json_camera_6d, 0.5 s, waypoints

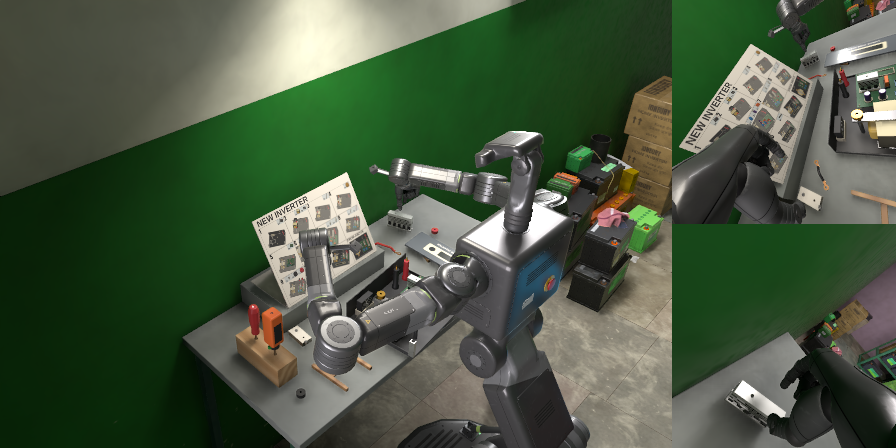R 246 -76 2300, 1 82 57, 41 -52 75, 21, tips 15 22 124, 15 72 126, 7 43 74, -10 40 66, -21 40 59. L -33 145 1717, 1 82 58, -3 58 -82, 42, tips 15 -8 124, 14 -85 125, 7 -44 75, -10 -40 66, -21 -39 60. Base. Camera 1375, -1 -82 -57
{"right": {"position": [0.246, -0.076, 2.300], "rotation": [-0.912, -0.228, 0.341, 0.410, -0.521, 0.748], "gripper": 0.021, "thumb": [0.015, 0.022, 0.124], "index": [0.015, 0.072, 0.126], "middle": [0.007, 0.043, 0.074], "ring": [-0.010, 0.040, 0.066], "little": [-0.021, 0.040, 0.059]}, "left": {"position": [-0.033, 0.145, 1.717], "rotation": [1.000, 0.009, -0.028, -0.028, 0.576, -0.817], "gripper": 0.042, "thumb": [0.015, -0.008, 0.124], "index": [0.014, -0.085, 0.125], "middle": [0.007, -0.044, 0.075], "ring": [-0.010, -0.040, 0.066], "little": [-0.021, -0.039, 0.060]}, "base": [0.000, 0.000, 0.000]}

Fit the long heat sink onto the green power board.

{"right": {"position": [0.241, -0.071, 2.311], "rotation": [-0.890, -0.257, 0.376, 0.456, -0.515, 0.726], "gripper": 0.022, "thumb": [0.015, 0.021, 0.124], "index": [0.015, 0.073, 0.125], "middle": [0.007, 0.043, 0.074], "ring": [-0.010, 0.040, 0.066], "little": [-0.021, 0.039, 0.058]}, "left": {"position": [-0.033, 0.145, 1.716], "rotation": [1.000, 0.010, -0.028, -0.028, 0.576, -0.817], "gripper": 0.042, "thumb": [0.015, -0.007, 0.124], "index": [0.014, -0.085, 0.125], "middle": [0.007, -0.044, 0.075], "ring": [-0.010, -0.040, 0.066], "little": [-0.021, -0.039, 0.059]}, "base": [0.000, 0.000, 0.000]}
